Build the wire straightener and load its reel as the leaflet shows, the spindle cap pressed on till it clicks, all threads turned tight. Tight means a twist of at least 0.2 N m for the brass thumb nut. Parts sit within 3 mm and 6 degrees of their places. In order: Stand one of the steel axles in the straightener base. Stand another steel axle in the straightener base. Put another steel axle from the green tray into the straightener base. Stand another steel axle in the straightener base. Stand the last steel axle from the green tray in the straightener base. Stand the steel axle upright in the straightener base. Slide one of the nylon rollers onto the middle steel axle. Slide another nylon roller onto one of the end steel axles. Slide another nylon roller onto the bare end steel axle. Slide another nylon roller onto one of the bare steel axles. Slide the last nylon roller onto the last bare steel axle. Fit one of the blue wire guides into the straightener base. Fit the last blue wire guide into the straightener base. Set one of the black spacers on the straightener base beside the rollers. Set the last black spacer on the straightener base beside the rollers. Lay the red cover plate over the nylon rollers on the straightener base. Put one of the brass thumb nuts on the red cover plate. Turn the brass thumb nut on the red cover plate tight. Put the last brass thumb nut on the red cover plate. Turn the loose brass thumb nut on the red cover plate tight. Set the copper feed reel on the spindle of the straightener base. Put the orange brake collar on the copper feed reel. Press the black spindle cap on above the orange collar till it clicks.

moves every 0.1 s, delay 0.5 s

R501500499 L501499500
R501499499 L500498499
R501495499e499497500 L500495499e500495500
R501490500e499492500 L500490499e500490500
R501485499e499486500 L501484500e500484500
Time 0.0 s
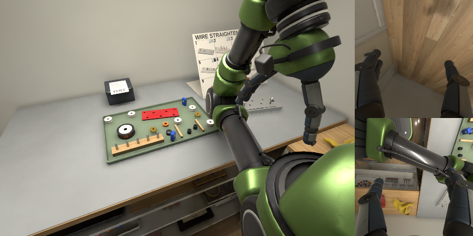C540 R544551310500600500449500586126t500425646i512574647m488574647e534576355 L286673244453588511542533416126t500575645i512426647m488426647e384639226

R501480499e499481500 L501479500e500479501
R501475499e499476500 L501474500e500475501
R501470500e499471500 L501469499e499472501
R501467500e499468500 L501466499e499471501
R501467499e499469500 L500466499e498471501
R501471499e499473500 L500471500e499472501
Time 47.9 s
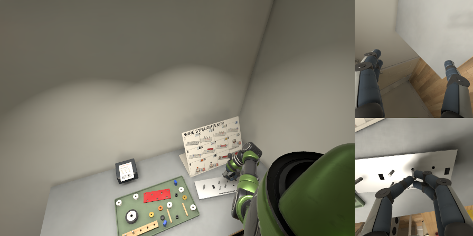C540 R575726379500600499598500518000t500492644i512508647m488504645e558649306 L390684268452567557543574449126t500575645i512426647m488426647e462658182

R497502500502500496500i500496498
R497505499
R498506498
R499505498
R499504498
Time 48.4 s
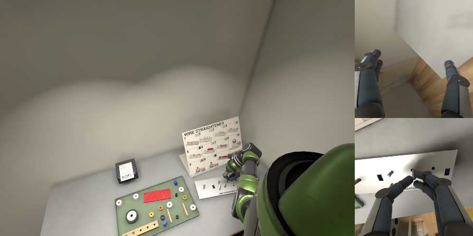C540 R575726379500600500598500518000t500490646i512508647m488506645e558649306 L390684268452567557543574449126t500575645i512426647m488426647e462658182

hold
Ri500497499
hold
R500500499
Rt500503499
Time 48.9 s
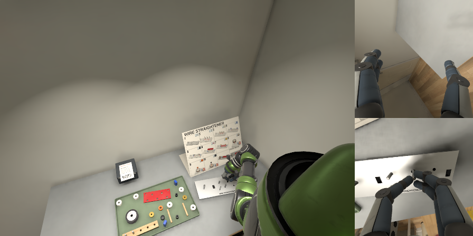C540 R575728379503600501598496518000t500490645i512508646m488506645e557650305 L390684268452567557543574449126t500575645i512426647m488426647e463658182

hold
R500502499i500498500
R499507498
R498510498i500500501
Rt500496500i500504500m500504500
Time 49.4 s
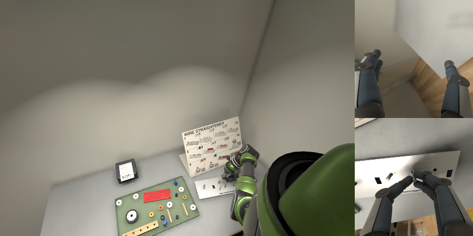C540 R575729379503600501598496518000t500491645i512507646m488506645e557650305 L390684268452567557543574449126t500575645i512426647m488426647e462658182

Rt500492501i500509501m500508501
Rt500492501i500510501m500508501
Ri500509502m500507501
Ri500506501
Rt500499500m500502500
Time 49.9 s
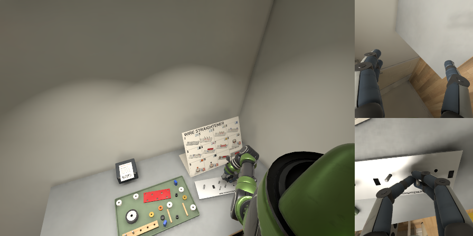C540 R574731379503600501598496518000t500493645i512505646m488506646e557650306 L390684268452567557543574449126t500575645i512426647m488426647e462658182

Ri500501500m500499500
R499492499i500499500m500499500
R499481499
R492472494t500499500
R478470487500498500500
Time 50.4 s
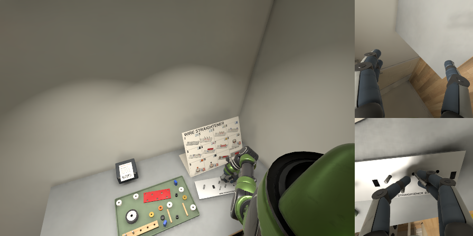C540 R574732379503600501598496518015t500484646i512516647m488516647e557650305 L390684268452567557543574449126t500575645i512426647m488426647e462658182

R461476478500495500500
R448486472500494500500
R440494467500493501500
R436498465500493501500
R435499465499492501500
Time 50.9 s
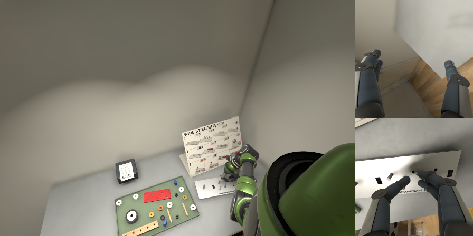C540 R573726378504600501598496518015t500484646i512516647m488515647e554652301 L390684268452567557543574449126t500575645i512426647m488426647e462658182

R435499465499492501500
R436500465499492501500
R437500465500492501500
R437499465500493501500
R437499465500493501500
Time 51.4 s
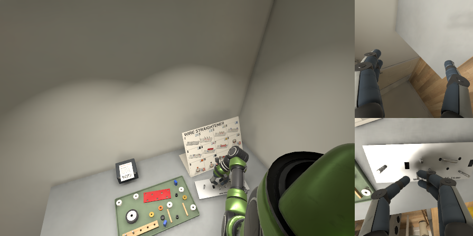C540 R554722368503600502597496526015t500483646i512515647m488515647e546659289 L390684268452567557543574449126t500575645i512426647m488426647e463658182

R436499465500493502500
R436500466499492502500
R436499466499492502500
R437500466499492501500
R437499466500493501500
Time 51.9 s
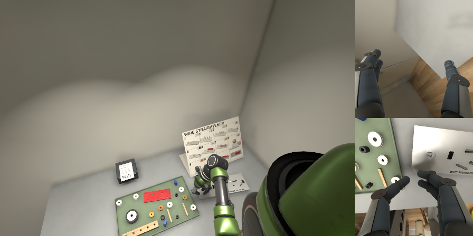C540 R524722353503600502593497537015t500483646i512515647m488515647e538663271 L390684268452567557543574449126t500575645i512426647m488426647e463658182

R437500465500493501500
R436499465500493502500
R436499466499492502500
R436499466499492502500
R436500467499493502500
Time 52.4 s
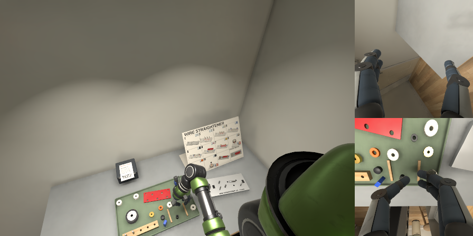C540 R497722339502600501588498548015t500483646i512515647m488515647e537663264 L390684268452567557543574449126t500575645i512426647m488426647e463658183

R436500466499493501500
R436499467499493501500
R442502469499493501500
R453507476500495502500
R469510484500496502500
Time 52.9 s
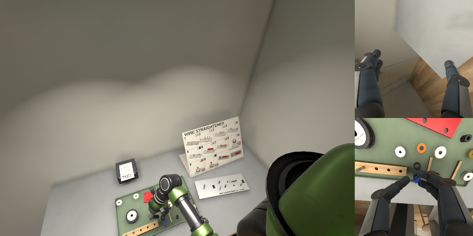C540 R471722325501600501582498557015t500483646i512515647m488515647e535663266 L390684268452567557543574449126t500575645i512426647m488426647e463658183

R484507491500498501500
hold
hold
R501500500
hold
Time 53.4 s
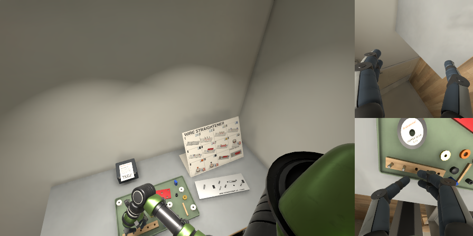C540 R447723313501600500577499564015t500483646i512515647m488515647e527662270 L390684268452567557544574449126t500575645i512426647m488426647e463658183

hold
R501502500
R502506500
R502512500
R502516500
R501516500
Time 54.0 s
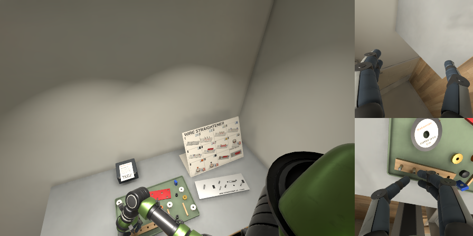C540 R444725312500600500576500565015t500483646i512515647m488515647e526662271 L390684268452567557544574449126t500575645i512426647m488426647e463658183

R501513500
R500508499
R501504499
hold
Rt500504500i500495500m500495500
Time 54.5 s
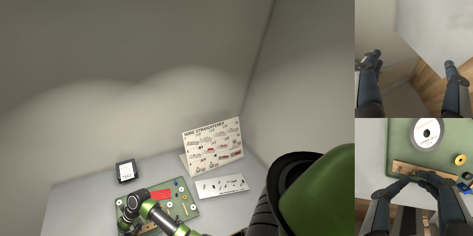C540 R445729312500600500576500565015t500483646i512515647m488515647e526662271 L390684268452567557544574449126t500575645i512426647m488426647e463658183

Rt500505500i500494500
Rt500505500m500495500
Rt500503499i500497499m500497499
Rt500506498i500495498m500495498
Rt500501500i500499500m500499500
